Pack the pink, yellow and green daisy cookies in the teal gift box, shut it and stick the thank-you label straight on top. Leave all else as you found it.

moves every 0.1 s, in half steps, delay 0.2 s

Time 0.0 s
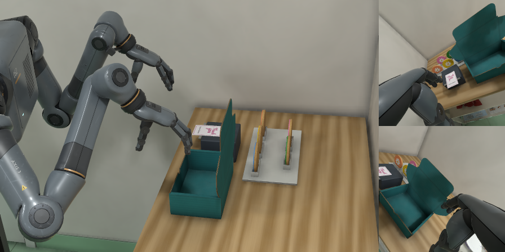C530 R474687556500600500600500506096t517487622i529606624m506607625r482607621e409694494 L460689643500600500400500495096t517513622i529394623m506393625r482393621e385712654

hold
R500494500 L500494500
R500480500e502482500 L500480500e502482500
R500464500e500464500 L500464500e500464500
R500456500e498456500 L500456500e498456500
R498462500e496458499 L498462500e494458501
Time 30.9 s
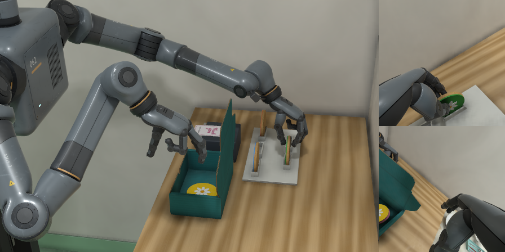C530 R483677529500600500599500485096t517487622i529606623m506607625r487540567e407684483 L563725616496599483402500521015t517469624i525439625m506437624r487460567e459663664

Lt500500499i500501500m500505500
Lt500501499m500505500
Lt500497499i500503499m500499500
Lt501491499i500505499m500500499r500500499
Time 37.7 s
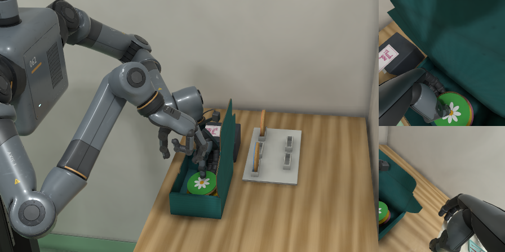C530 R488679532498600500599502484047t517514624i526577625m506577625r487540567e411684485 L502732588490583445451448430032t517478624i526429625m506430625r487460561e447672674

R525512517502500502500t500499500i500497500m500498500 L502464504504504498500t500499500i500502501e510480508
R525512517t500500499 L498444502504514496500t500499500i500502500r500500502
R525510517500502502500t500510498i500495499m500496499r500500499 L494432504508524494500r500500501
R525510517500502502500t500502500i500500499m500499500r500501500 L485430515510532494500
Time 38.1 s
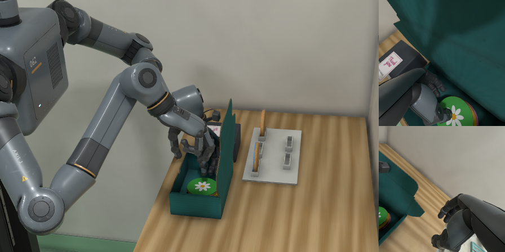C530 R492681535497600501599503484038t517519623i526573624m506573624r487540567e414683487 L503729590492586450448453428037t517480624i526426625m506427625r487460566e448670674

R525510519500500502500t500504500i500498500m500498500 L479434523510534492500
R525510519500500502500t500497501i500503501m500502501r500500501 L477438529510536492500
R525510519500500502500 L482440535512536491500e492446540
R525510517502500502500 L496442538512536491500
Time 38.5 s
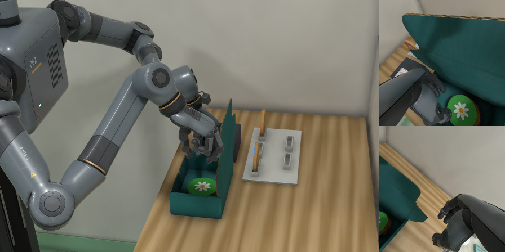C530 R498684540494600501598506483032t517523623i526571624m506572624r487541567e420682491 L499713594486590459429462440036t517480624i526427625m506427625r487460567e448660682

R525510517502502502500 L508444542512536493500
R525512517500502504500 L520448545510536494500
R525512517 L528452545510536492500
R523512515500500502500 L534454546512536491500
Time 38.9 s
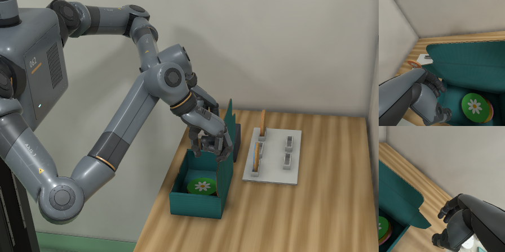C530 R504686544492600502598508483036t517521623i526573625m506573625r487540567e424681495 L499701603482594472413472459036t517480624i526427625m506427625r487460567e445648690

R521512515 L536456544512536491500
R517514511 L542460542510536492500
R512516507500502502500 L546464538510536492500
R506514506 L553474530512536491500
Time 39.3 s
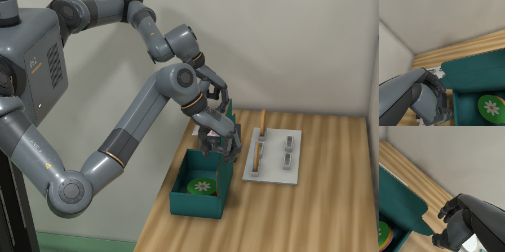C530 R509689547490600501598510482036t517521623i526573625m506573625r487540567e427680497 L507691613483597484404480482036t517480624i526427625m506427625r487460567e441638695

R504510502 L561486515512536491500
R502508500 L556506493510536492500
R500506498 L547524478510532492500
R500504498 L529528481508522494500
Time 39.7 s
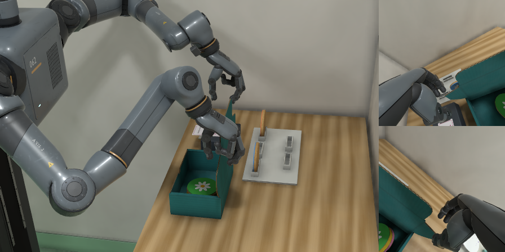C530 R510691548490599502598511482036t517521623i526573625m506573625r487540567e428681498 L517687619485599495401486504036t517480624i526427625m506427625r487460567e442637695

R500502500 L514522491504510496500
L502514498500504498500
hold
L498500502
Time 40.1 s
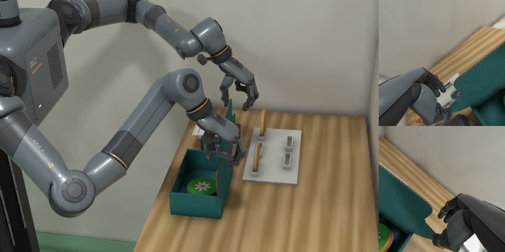C530 R510692548490599502598511482036t517521623i526573625m506573625r487540567e427681498 L524692616489599503403489521036t517480624i526427625m506427625r487460567e447641691

hold
Rt500503500i500497500m500497500 L500500498t500497500i500503500m500503500
Rt500505500i499495500m500495500 L500508498t500495500i500505500m500505500
R498502500i499495500m500495500 L498516500t500495500i500505500m500505500e500500500
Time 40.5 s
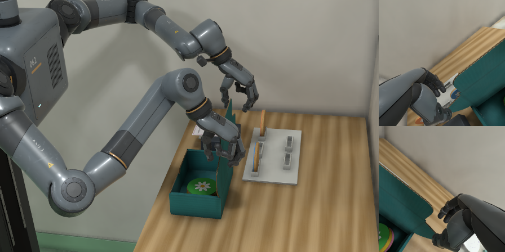C530 R510692548490599502598511482035t517521623i526573625m506573625r487540567e427681498 L524692616490599502403489521036t517480624i526427625m506427625r487460567e447641691

R496516498t500504500i499494500m500494500 L496528500t500495500i499505500m500505500
R494530496t500504500i499494500m500494500 L496534498t500495500i499505500m500505500
R492542498i499494500m500494500 L496536498t500496500i499505500m500505500
R492544498t500504500i499494500m500494500 L496532498t500496500i499506500m500505500
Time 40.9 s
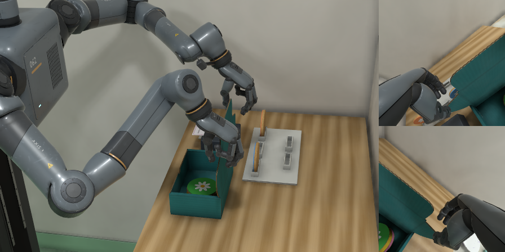C530 R510695548490599502598510482023t517526623i525566625m506566625r487540567e425682498 L524697616490599502403489521024t517474624i525433625m506433625r487460567e446643691

R496536498t500504500i499494500m500494500 L498524500t500495500i499506500m500505500
R498524500t500504500i499494500m500494500 L498514500t500495500i499506500m500505500
Rt500504500i499494500m500494500 L500506500t500495500i499506500m500505500
R498502500t500504500i499493499m500494499 Lt500495500i499506500m500505500
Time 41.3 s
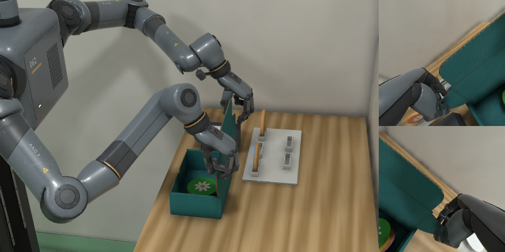C530 R508703547490599502598511482011t517531624i525559625m506559625r487540567e422685497 L523703615490599502403489521012t517468624i525440625m506440625r487460567e446645690

Rt500504500m500495499 Lt500495500i499506500m500505500
Rt500505500 Lt500499500i500503500
Rt500501500i500499500m500499500 Lt500496499i500503499m500501499
Rt500505498i500497499m500498499r500500499 Lt501492497i500504498m500502498r500500497
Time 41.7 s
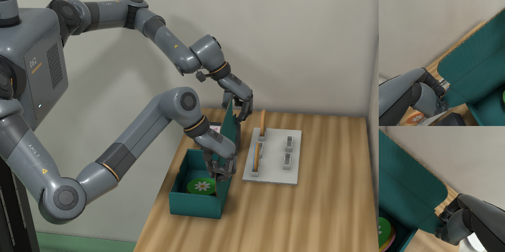C530 R508704547490599502598511482001t517535624i524553625m506552624r487540567e422685497 L523704615490599502403489521001t517464624i524446626m506446625r487460567e446645690

Rt501508497i500495498m500496498r500500497 Lt501489496i500505497m500503497
Rt501510497i500494498 Lm500503498r500500497
R500500500500502500500t501508497i500495498r500500497 Lt501491497i499506498m500504499r500500497
R498498500502508500500t500507498r500500497 L498498500500494500500t501493498i500505498m500503499r500500497
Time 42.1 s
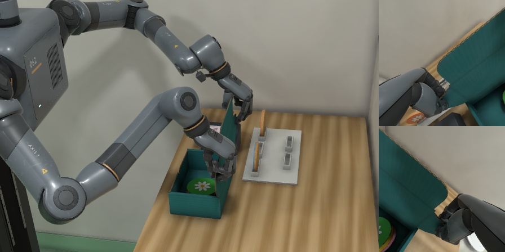C530 R508704547490599502598511482000t517536623i524552625m506552624r487540565e422685497 L523704615490599502403489521000t517462623i524447625m506446624r487460564e446645690

R494498502502516502500t500506499i500496499m500497499r500500497 L494498502500484502500t501495499i500505499m500502500r500500497
R492500502502526504500t500505499i500497499m500498499r500500497e507500514 L492500502500474504500r500500497
R490500502502534504500t501505499r500500497 L490500500500466506500t501495499i500504499r500499498
R490500502502536504500t501504499i500498499r500501498 L488500501498462506500i500503499r500498499
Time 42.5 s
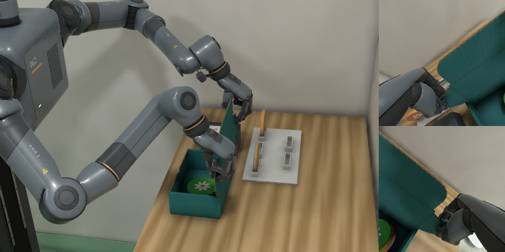C530 R508704547489599503596511476000t517536623i524552625m506552624r487540562e422685498 L523704616489599502402489516000t517463623i524447625m506446624r487460561e446646690

R490500504504536506500r500501500 L488500501498464506500t501495499m500502499r500499501
R490498504506538506500i500499500 L488500499498464506500i500502499
R490500506506538504500m500497499 L488500499496462506500
R490500506506538502500r500500501 L488500497494462504500i500501500r500500501
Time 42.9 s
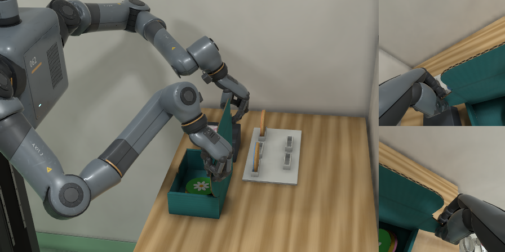C530 R506704548487599508586515452000t516535624i524551624m506553625r487541559e423686503 L521704616485599497402485490000t516464624i524448625m506445625r487458559e447648688

R488500509506536502500t502504499i500501500 L486500495494464504500t502495499r500500501e508504492
R488500511508536500500t503504499r500500501e501508524 L486500495492464504500
R491500512510536498500e517480477 L486500493492464502500t503496499r500500501
R491500512510536498500i500498500e529456443 L484500491490464502500
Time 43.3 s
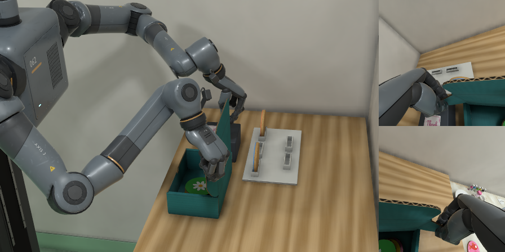C530 R503704549489598516569520431001t516535624i524551625m506554626r487541561e423689509 L518704616483598489409481464001t515463624i524448625m506443625r487459561e449650686

R488500509510536498500e529450443 L486500491490464502500
R488502511512538497500t501503499i500498499r500500501e522462461 L486502491488464501500i500502499
R491502512512536495500e515472475 L486502491486464501500
R493500514514534495500e509482486 L486500491486464501500
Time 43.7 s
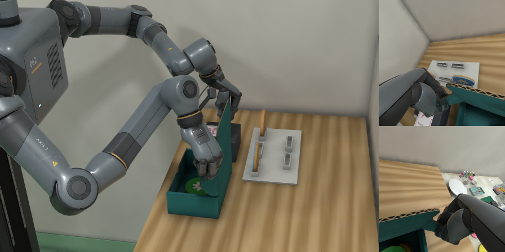C530 R501704552498597526546524414001t517535624i524551625m506554626r487541561e429680500 L515703615487597477424476439001t517463624i524447625m506444625r487459561e449652685

R493500516514534495500e506488492 L487502489486466501500
R493502514514536493500e506492496 L489502486486466499500
R493502516514536493500e506494500 L487502485486464499500
R495500518514536493500e504500506 L487502485486464499500
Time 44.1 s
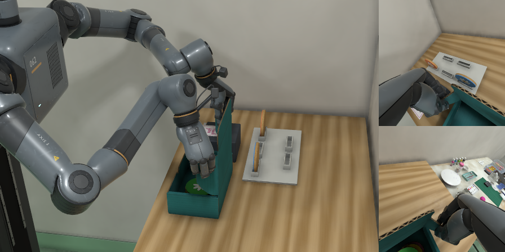C530 R500704554508594533526530408001t517535624i524552625m506553625r487541562e430678498 L513704613494594467440470426001t517463624i524446625m506445625r487459561e448655685

R497502520514534493500e500506510 L489502482484466499500
R493504522514534491500e495512512 L485504485484466499500
R487508523514532489500e486518511 L479508485484468495500t499496499m500501500
R473516519511524481500e472526497 L468518493483476487500
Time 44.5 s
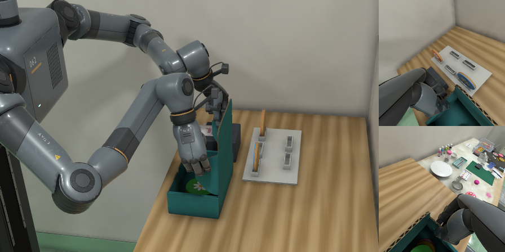C530 R499704558524590537500539408002t518535624i524553625m506553625r487541562e430678499 L511704610507590456463461415002t518464624i524445626m506446624r487459561e446660684

R459526516507514474500 L458526502485486479500
R455534512503508468500 L454534506485492473500e432526537
R458540510500504466500e435540485 L458540506485496469500e415542530
R462544508500500464500e420550496 L464544506484500467500e401552523
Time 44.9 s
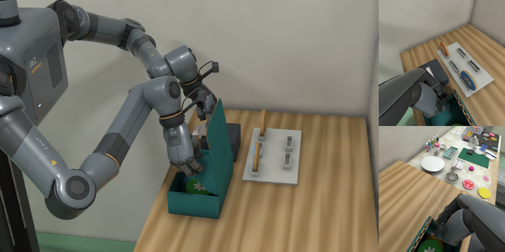C530 R494707561544582537492544411004t517533624i524554625m506553625r487541562e423684496 L505707609526582449472456415003t517465624i524445626m506445625r487459561e436664689

R466544506498498464500e410550500 L468546505486502465500e395552515
R472544501496496464500e410542500 L474544507488504464500e396544509
R478542499494494466500e412534502 L480542509492506466500e404534504
R484534499495494472500e428524505 L486534507495506472500e426524499
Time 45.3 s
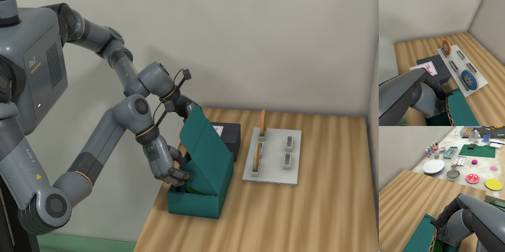C530 R487715562564568535503544410005t516532624i524553625m506554625r487541562e405694496 L498715611545568442461456419003t516465624i524445626m506445625r487459561e415674693

R490526500497496482500e448516506 L490526502497504482500e450518494
R496516500500498492500e472508503 L496516500498502492500t503493498
hold
R500504498
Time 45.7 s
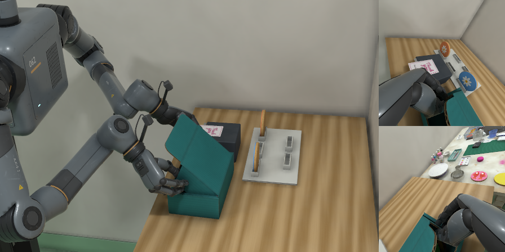C530 R484720561575557535513539409006t516531624i524552625m506554626r487541562e394697498 L496720613555557439452461421004t516465624i524446625m506444625r487459561e404678693

hold
R500502498500500500500
Lt502495499i500503499
Lt500498500i500501500m500501500e494506496
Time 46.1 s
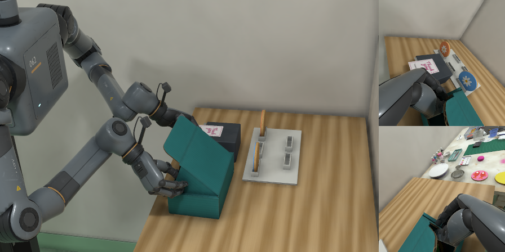C530 R484721561575557534513538409006t516531624i524552625m506554626r487541562e394698498 L496720613555557439452461421003t516465624i524446625m506444625r487459561e404678693

Lt500501500i500499500m500499500
R500502500502498500500 L500500500t500501500i500499500m500498500
Lt500502500i500498500m500498500
L502500498t500502500i500497500m500497500
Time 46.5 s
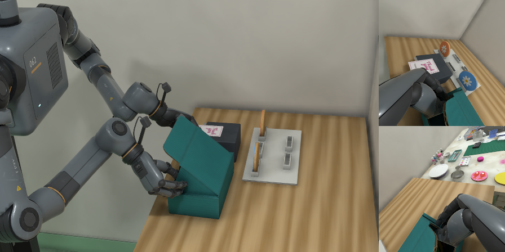C530 R484721561575557534513538408006t516531624i524552625m506555626r487541562e394698498 L495721613555557438452461421005t516466624i524445626m506444625r487459561e403679692

Lt500505500i501492500m500494500r500500501
Lt501509499i501486499m500488499r500501503
Lt501513499i502484499m500484498r500501504
Lt501516499i502484499m500483499
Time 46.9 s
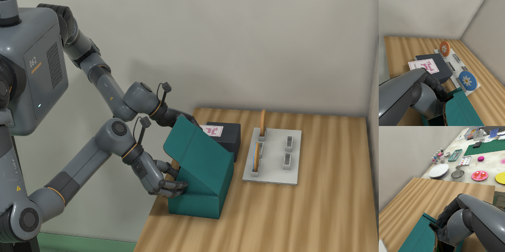C530 R484721561575556534513538409006t517531624i524552625m506554626r487541562e394698497 L496721613555557438452461422012t516469624i525441626m506440625r487459562e403679692

Lt500517500i502484500m500484500r500500502
Lt500518500i502484500m500485501
Lt500518500i502483500m500484500r500500501
Lt500513500i501487500m500487500
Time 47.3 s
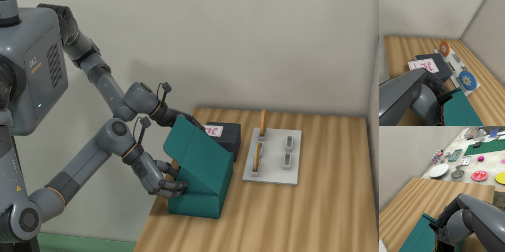C530 R484721561575556535513538409006t517531624i524552625m506554626r487541562e394698497 L496721612554557438452461422049t517486624i526421625m506420624r487460566e403679692

Lt500507500
Lm500494500
L500500504e492504496
R502502502 Lm500495500e488508495
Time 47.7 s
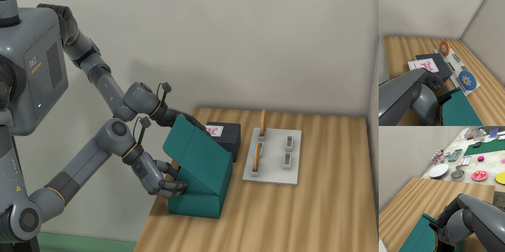C530 R484721561575556535513538409006t517531624i524552625m506554626r487541562e394698497 L496721612554557438452461422083t517504624i528403625m506406625r487460566e403679692

Le486510493
Lm500495499
L500500506m500495499e484510493
L490496510502504502500m500495499e472506495
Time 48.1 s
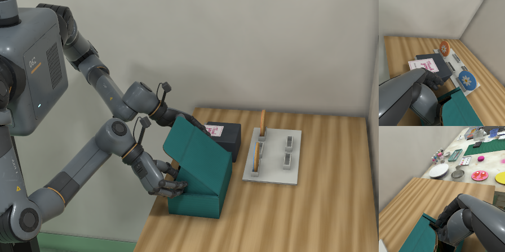C530 R484721561575556535513538409006t517531624i524552625m506554626r487541562e394698497 L495720612554557438452461422084t517504624i528403625m506404625r487460566e401681691

L481488519504508506500m500494499e462496504
L472470537507514512500e453478516
L474452551507520518500m500499500e464454536
L498436554509526522500m500503500e508428554
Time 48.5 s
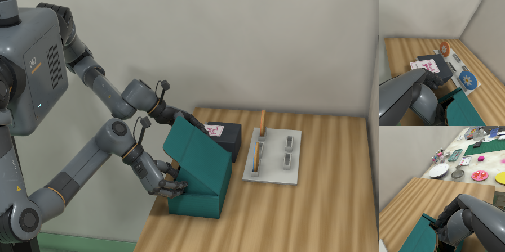C530 R484721561575556535513538409006t517531624i524552625m506554626r487541562e394697497 L493719614552558437450461423086t517504624i528403625m506401624r487460566e395681691

L530428545509528524500e555416556
R502502500 L561428523509528524500m500503500e594428538
L580436500509528524500
L589450474509528524500
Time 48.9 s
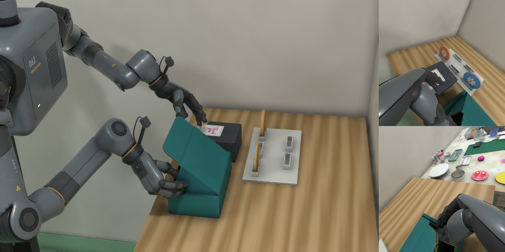C530 R484721562575556535514538409006t517531624i524552625m506554626r487541562e394698497 L492707626531568434443457430086t517504624i528403625m506401624r487460566e396668700

L586466452509528524500
L579484430509526524500
L570500417509526522500
L556516407509528522500
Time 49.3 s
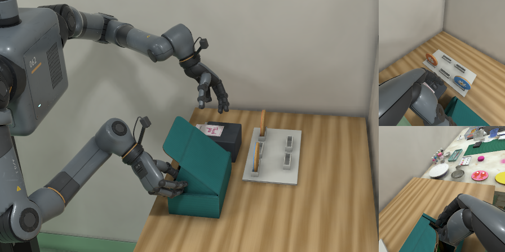C530 R484721562575556535513538409005t517531624i524552625m506554626r487541562e394698497 L509696621504576435437451439085t517504624i528403625m506402624r487460566e424661698

L538532406509528522500
L518546409509528520500
L502558414509526520500
L490566418509526522500
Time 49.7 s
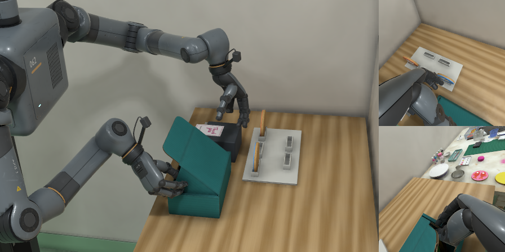C530 R484721561575557535513538409005t517531624i524552625m506554626r487541562e394698497 L520700602477578442435444449085t517504624i528403625m506402624r487460566e448663680

L480570423509526522500
L477568427507526520500
L477564435507522518500
L484548453507516514500
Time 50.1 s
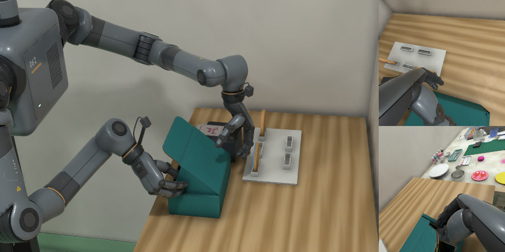C530 R484721561575556535513538409005t517531624i524552625m506554626r487541562e394698497 L518713585453576455435436459085t517504624i528403625m506402624r487460566e458666662

L489530470504510508500
L495514486
R500500500 L498504496500502500500
hold
